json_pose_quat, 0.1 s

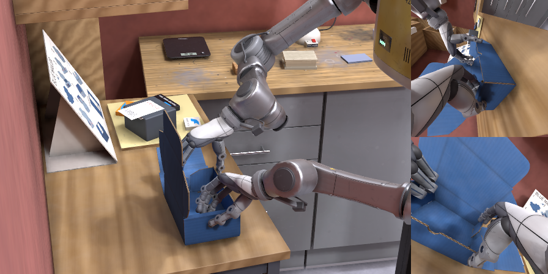R 634 -3 69, 17 -1 -99, 98 -7 17, 88, tips 10 -1 134, 25 101 136, 6 105 133, -11 96 131. L 659 189 67, 70 0 -72, -12 99 -12, 16, tips 16 -36 133, 25 -68 134, 7 -67 134, -11 -67 131. Base. Camera 985 1333 911, -23 -85 -47, -96 27 -1
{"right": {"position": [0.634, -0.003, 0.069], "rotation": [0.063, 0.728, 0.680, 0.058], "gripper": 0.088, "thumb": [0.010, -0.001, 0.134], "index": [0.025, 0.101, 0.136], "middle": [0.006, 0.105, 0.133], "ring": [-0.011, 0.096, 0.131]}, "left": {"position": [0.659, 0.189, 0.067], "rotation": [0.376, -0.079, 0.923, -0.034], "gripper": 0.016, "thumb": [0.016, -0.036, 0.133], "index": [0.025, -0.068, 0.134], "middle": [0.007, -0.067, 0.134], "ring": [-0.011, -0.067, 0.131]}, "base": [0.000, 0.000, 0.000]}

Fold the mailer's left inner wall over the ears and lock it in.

{"right": {"position": [0.634, -0.004, 0.059], "rotation": [0.050, 0.729, 0.681, 0.046], "gripper": 0.085, "thumb": [0.009, 0.000, 0.134], "middle": [0.006, 0.100, 0.135]}, "left": {"position": [0.662, 0.190, 0.066], "rotation": [0.387, -0.085, 0.918, -0.031], "gripper": 0.000, "thumb": [0.016, -0.045, 0.131], "index": [0.024, -0.064, 0.133], "middle": [0.007, -0.066, 0.134], "ring": [-0.011, -0.066, 0.131]}}
